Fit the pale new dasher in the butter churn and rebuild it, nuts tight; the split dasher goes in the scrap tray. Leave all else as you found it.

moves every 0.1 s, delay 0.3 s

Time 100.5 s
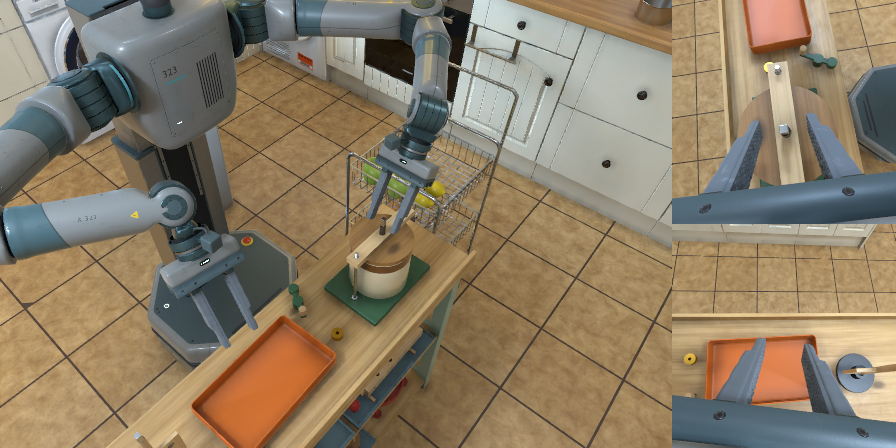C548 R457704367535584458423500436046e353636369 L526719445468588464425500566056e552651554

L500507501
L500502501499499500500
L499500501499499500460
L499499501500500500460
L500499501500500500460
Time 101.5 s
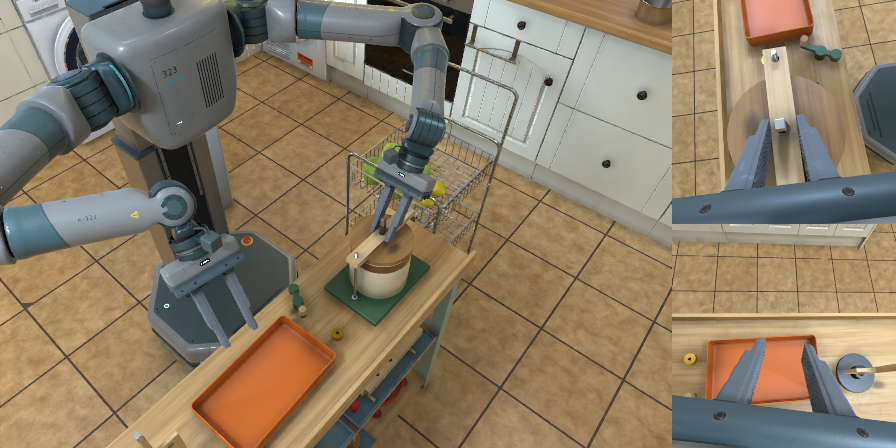C548 R457704367535584458423500436046e353636369 L526727445469588463424500566032e552655554

R508499511499499500504 L499487501
R518499522499497499500 L499476501e500487499
R530499536498495497500 L499463501e500481500
R539499546497493495500 L500459502e499478499
R545500553496491493500e553498499 L499457502e500479499
R548499555496489492500e557499501 L500457502e498480499
R549498556496489492500e560497503 L501459503e499481500
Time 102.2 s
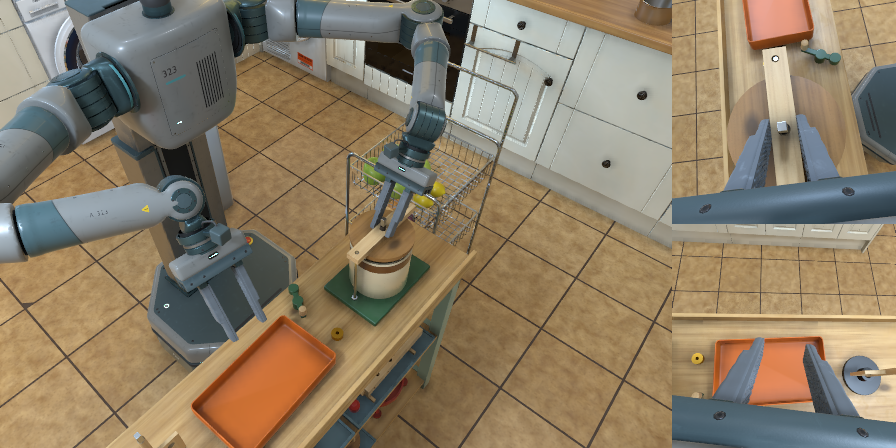C548 R464704374538583458425501434050e363635369 L526719445469588463424500565032e552649555

R548500557496489492500 L503465506500499500500
R548500557495489492500 L509475512500497500500
R549499557494489492500 L516483519500494500500
R549499557494489492500 L525492530501491500500
R549499558494489492500 L533496539501488500500
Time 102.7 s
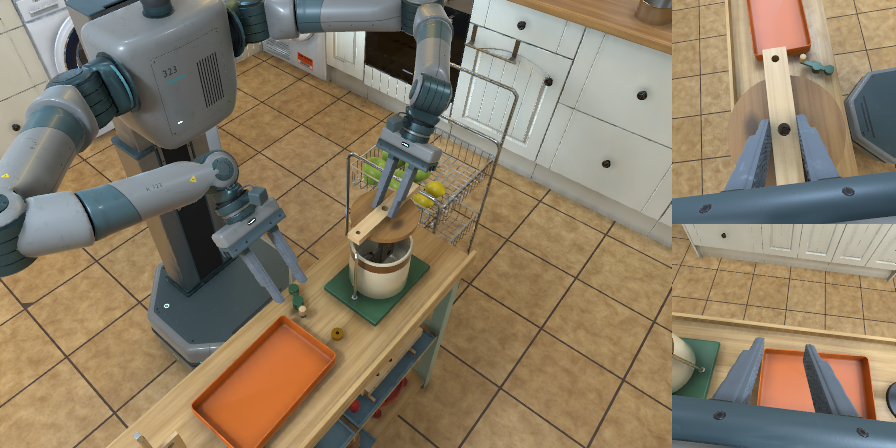C548 R483704396552576460435504424050e387635370 L527704446469588463424500565032e552642557

R548500557494490491500 L540499547501485500500
R548500557494490491500 L543501550500484499500e497500555
R547501557494490491500e562512531 L545502552500483499500
R547501556494490492500 L545502552500483500500
R544503553494491492500 L545502552500483500500
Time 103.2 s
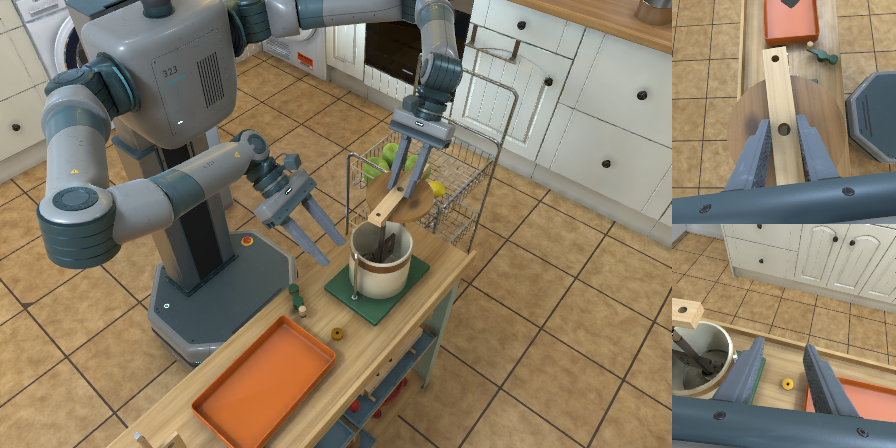C548 R504704419565566462448503415050e415639378 L539701460475588460415500553032e552641575

R541503549495492493500 L545503552500483500500
R533506540496494494500 L542503550500484500500
R524506529 L538502546499485500500
R513505517 L531501537499489500500e490504531
L523501528500493500500
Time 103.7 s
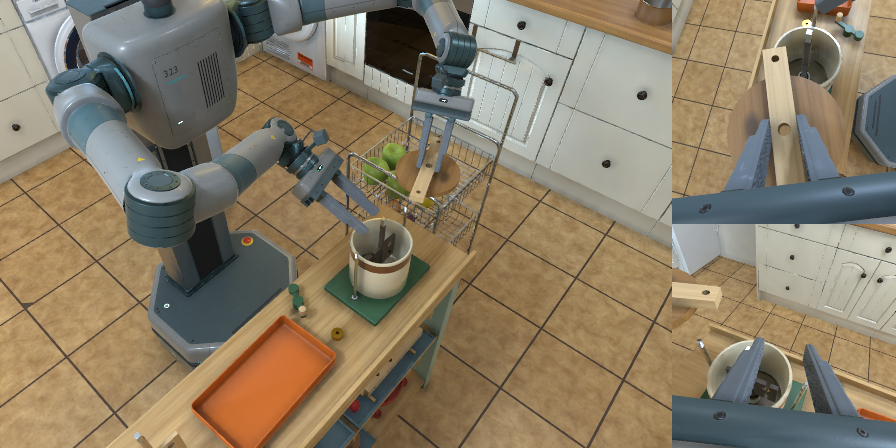C548 R523706441576556466459501409050e437644392 L559703481485588455405500531032e548644597

L513500516500496500500
hold
L501498502
hold
hold
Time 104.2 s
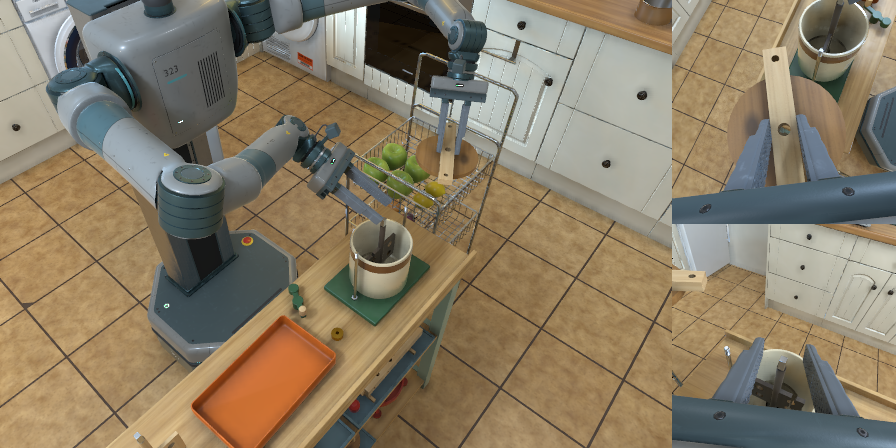C548 R528707447578553467461500408050e441646395 L570704494491587452402500518032e545645606

hold
hold
R497498499 L497497499
hold
L497497499
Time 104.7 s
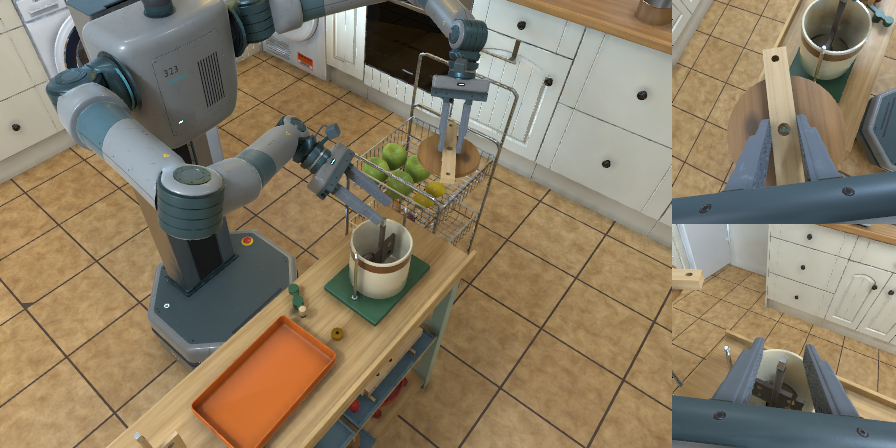C548 R528707447578553467461500408050e441646395 L570704494491587452402500518032e545645606

hold
R498499500
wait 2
R498507500
R498515500
R499523500
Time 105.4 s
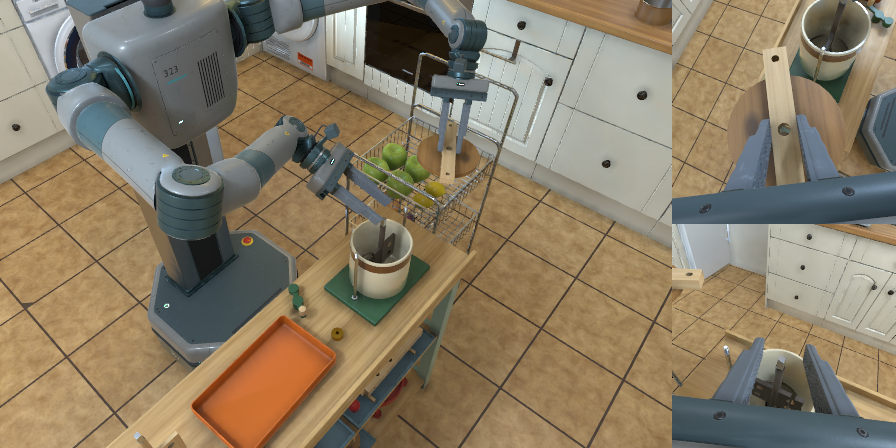C548 R527707446578553467461500408050e440646395 L570704494491587452402500518032e545645606

R499525500
R499526501
R498526501
R498524501
R498520500
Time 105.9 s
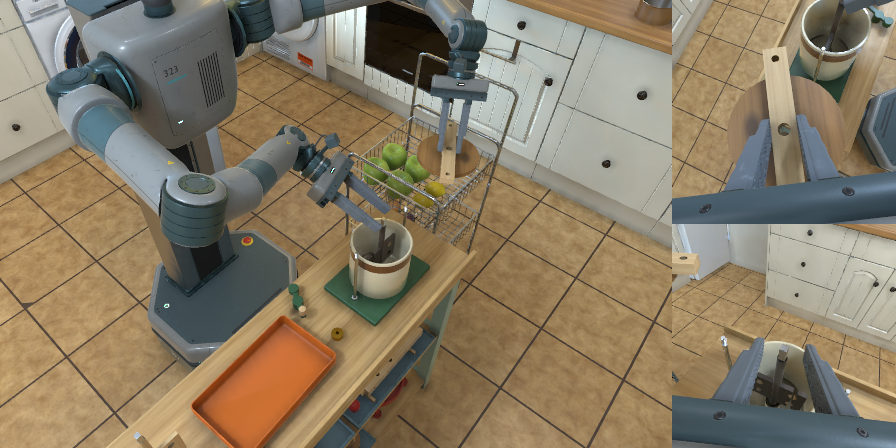C548 R527716446578553467461500408050e441652396 L570704494491587452402500518032e545645606

R498513500
hold
R499501500
R499500500499500500460
R499499500499500500460
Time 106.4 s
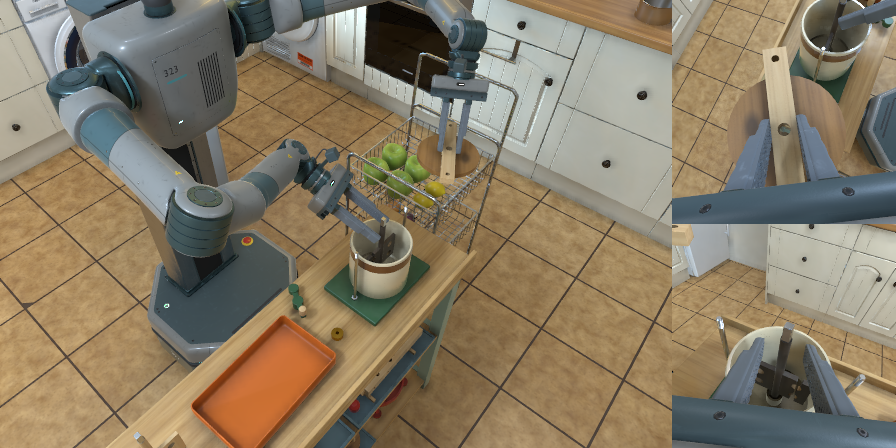C548 R527724446578553467461500408050e442658396 L570704494491587452402500518032e545645606

R498499500500500500468
hold
hold
hold
R499485500
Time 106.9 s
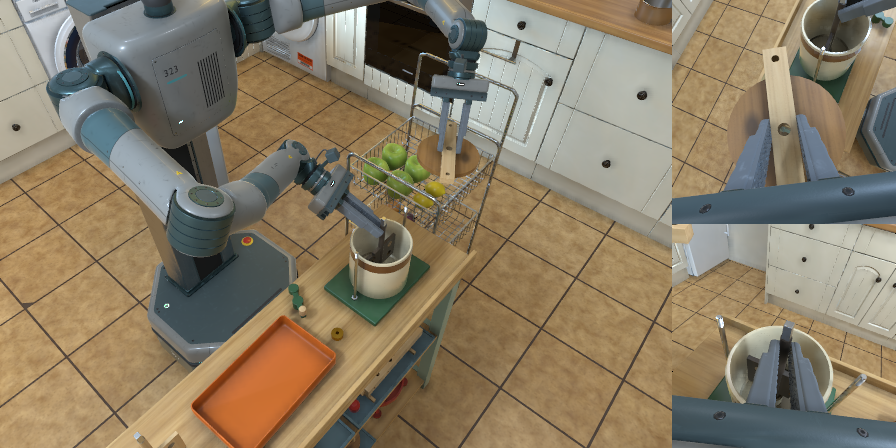C548 R527724446578553467461500408012e442658396 L570704494491587452402500518032e545645606

R499471500
R499453500
R498443501
R498436500 L498498500500500499500
R498434500
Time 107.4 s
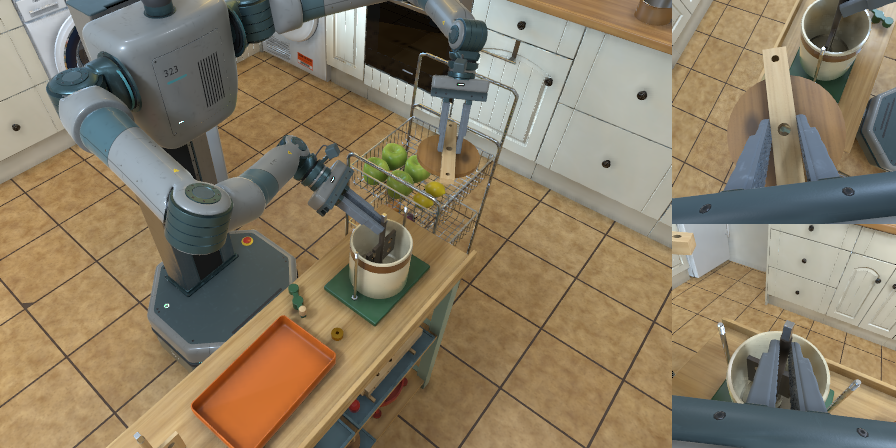C548 R527717446578553467461500408012e441653396 L570704494491587452402500518032e545645606

R497437498
R494442496502501499500e486459496
R488453489506502498500
R480464480511505498500
R470480469518507498500
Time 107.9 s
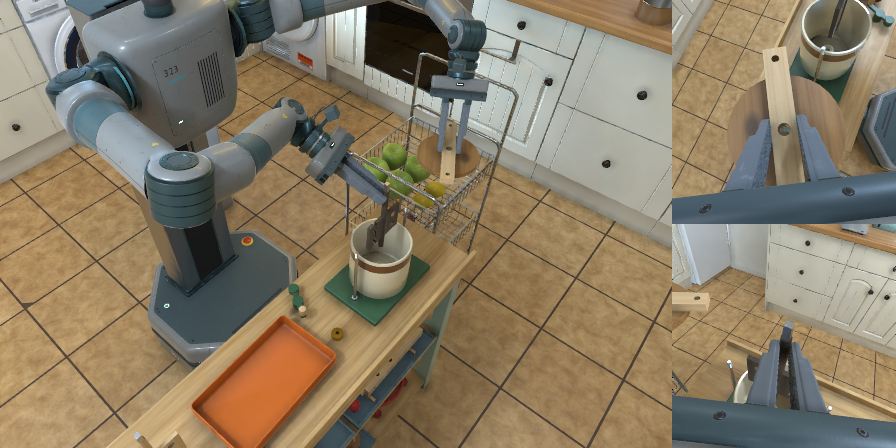C548 R527690446578553467461501408012e438635394 L570704494492588452402501518032e545645606

R462494460524510498500
R456508453529513497500
R453517450531515497500
R452523450532516498500
R453527451532516499500
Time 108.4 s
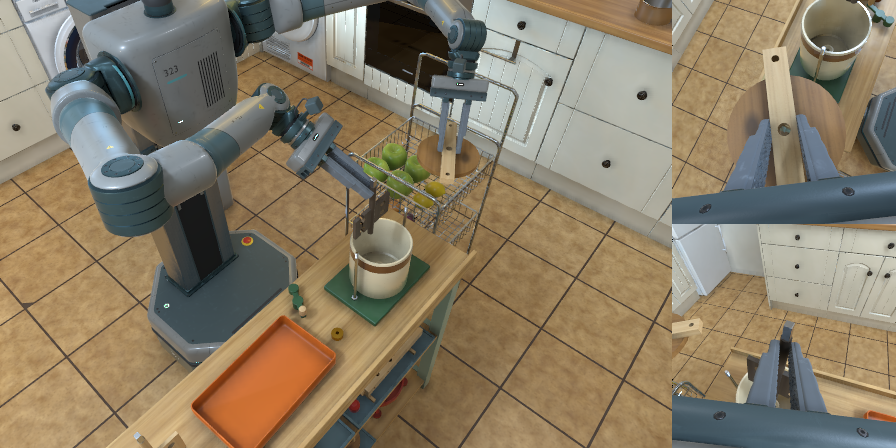C548 R514685432576560475450529418012e418634381 L570704494492588452402501518032e545645606

R453530451532517500500
R454533452531518501500
R454534452531519502500e421524490
R454536453531519503500
R455537453531519504500
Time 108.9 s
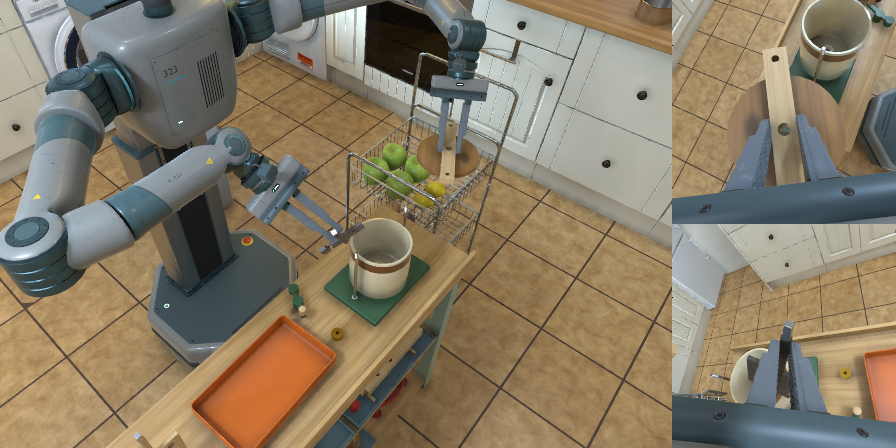C548 R497695413572568485436557448012e384649368 L570704494492588452402501518032e545645606

R455539454530520504500
R456540455529521505500
R457541456529521506500
R458542457528521507500
R458544457528522508500
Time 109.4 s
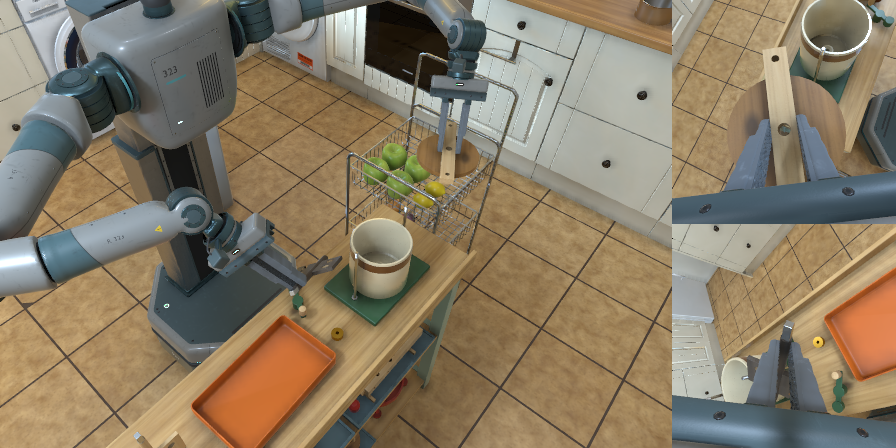C548 R477713392565576499424565501012e354657368 L570704494492588452402501518032e545645606

R459546459527523509500
R461548461526523510500e480509506
R465549465524521509500e489509504
R469549469520518509500e496509502
R477543477514513506500
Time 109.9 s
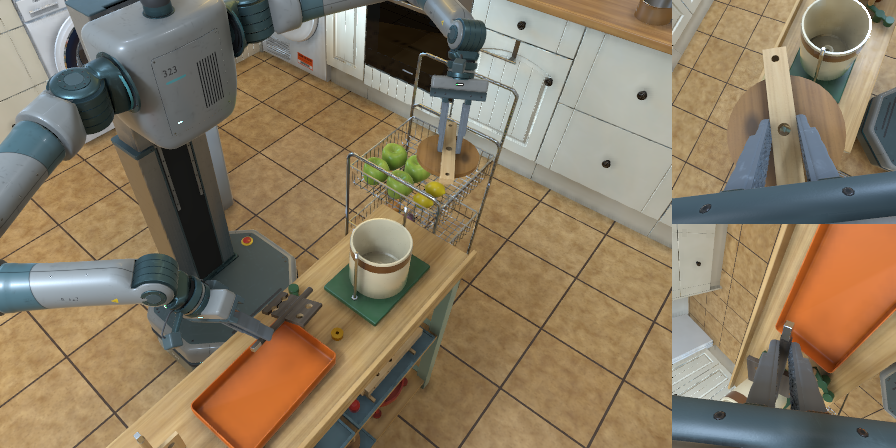C548 R463730377558581510424549543012e339662371 L570704494492588452402501518032e545645606

R485534485508508504500
R491521494
R496510498
hold
L499498501
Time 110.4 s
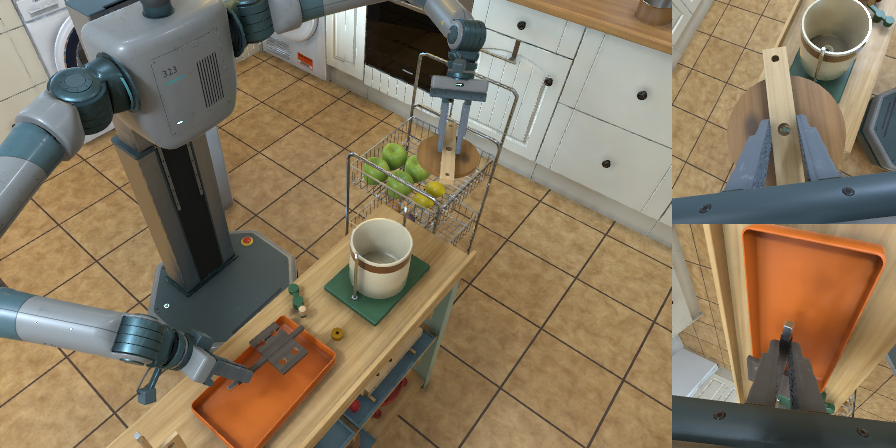C548 R454747367553583516430532565012e338665372 L570704494492588452402501518032e545645606

hold
R499498501501500500500
hold
hold
R500499501
R496501497500501499500
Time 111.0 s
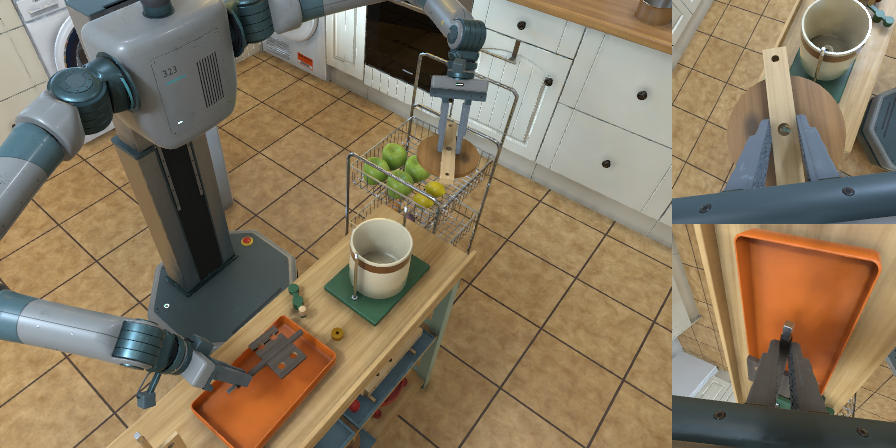C548 R453748367553583517430531565012e338666372 L570704494492588452402501518032e545645606

R488503489500503499500
R479508479500505499500
R471514471500506500500
R471523472500506500500
R479532480
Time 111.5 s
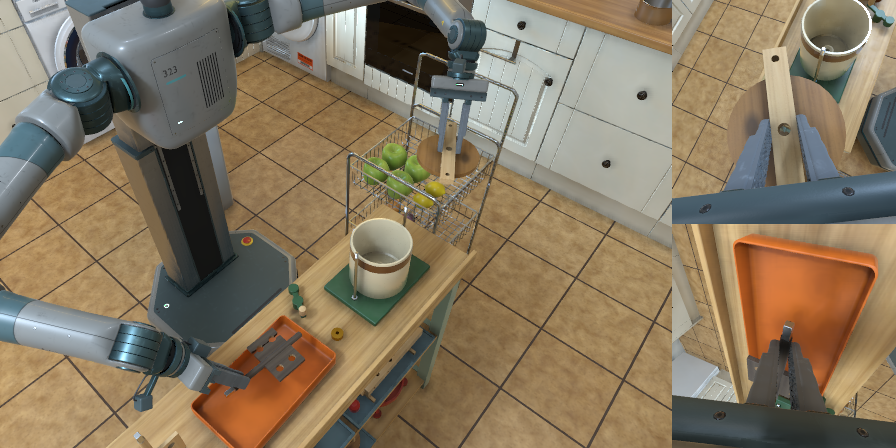C548 R450749363554583515433531567012e336666373 L570704494492588452402501518032e545645606

R488535489
R495532496
R498525499e510508498
R499519501
R498515501
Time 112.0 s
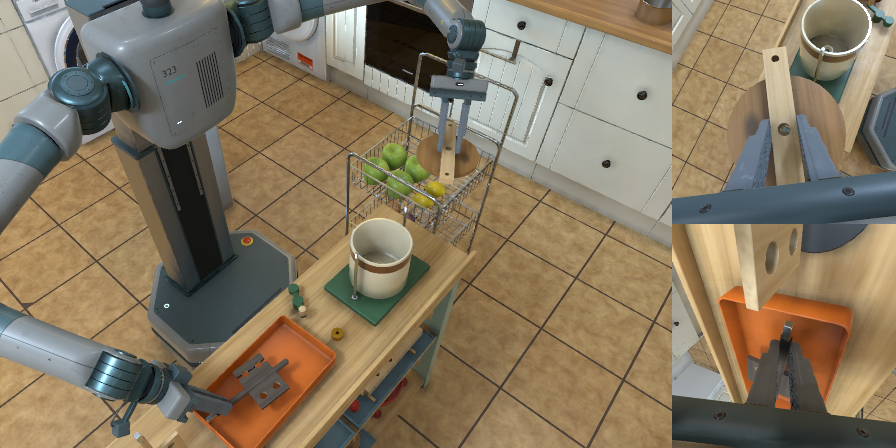C548 R443761356554583513436531570012e333669374 L570704494492588452402501518032e545645606

hold
R497515501
hold
hold
hold
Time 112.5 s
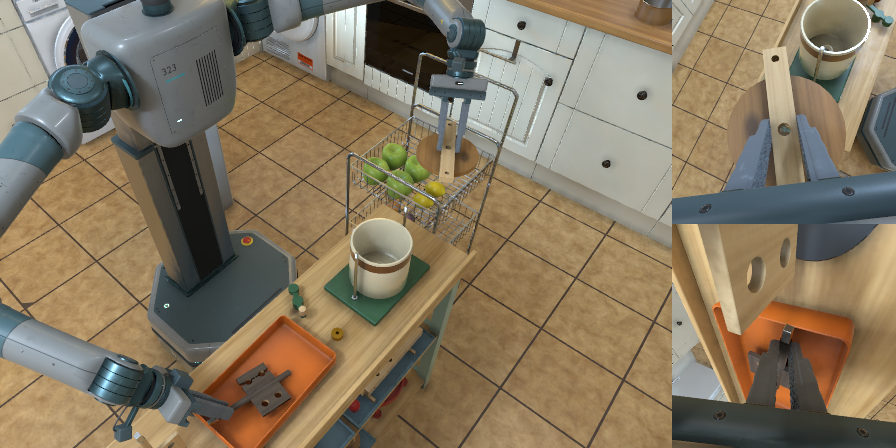C548 R444763356556582512437533570013e334670374 L569704494492587452402501518032e545645606

R498504503502500501500
R499495506503500500500
R505490514504500498500
R511487522505499496500
R517488528505499494500
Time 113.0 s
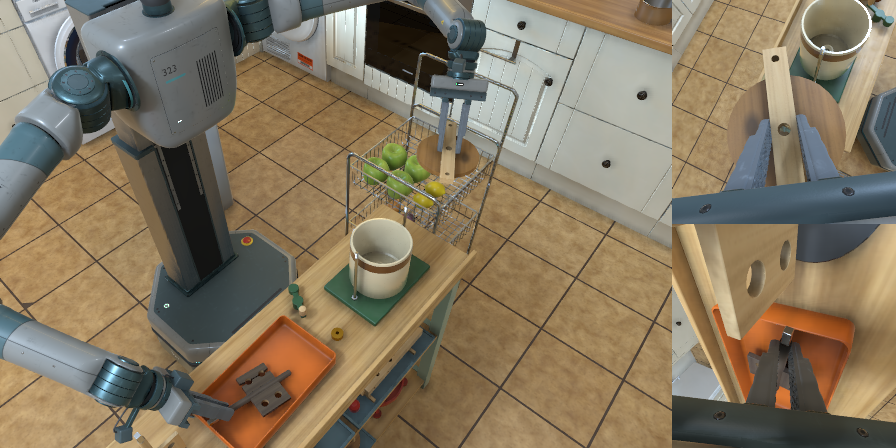C548 R444763356556582513436532570012e334670374 L570704494492588452402501518032e545645606

R519494531505499494500
R516505526504499495500
R510514517
R504517508502500498500
R501515503
